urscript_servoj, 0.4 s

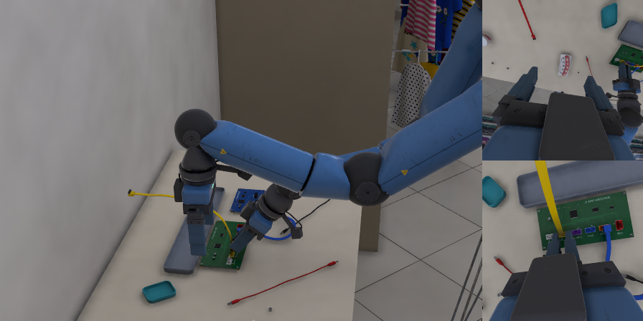R joints -15 16 65 -16 -48 27, 641 -112 43, 59 -5 -81, -9 -100 0, 13. L joints -2 45 67 0 -112 2, 671 193 279, 0 0 -100, 0 -100 0, 94. Torso joints 801. Base. Camera 454 1363 1083, 10 -87 -48, -99 -10 -3
servoj([-0.2600, 0.2809, 1.1407, -0.2723, -0.8355, 0.4712]) # right
rq_move(220) # right
servoj([-0.0384, 0.7889, 1.1725, -0.0002, -1.9617, 0.0380]) # left
rq_move(0) # left
set_torso([0.801])
set_base([0.000, 0.000, 0.0000])

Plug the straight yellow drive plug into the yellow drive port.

servoj([-0.2620, 0.2988, 1.0780, -0.2901, -0.8004, 0.4894]) # right
rq_move(255) # right
servoj([-0.0383, 0.7908, 1.1677, -0.0002, -1.9593, 0.0379]) # left
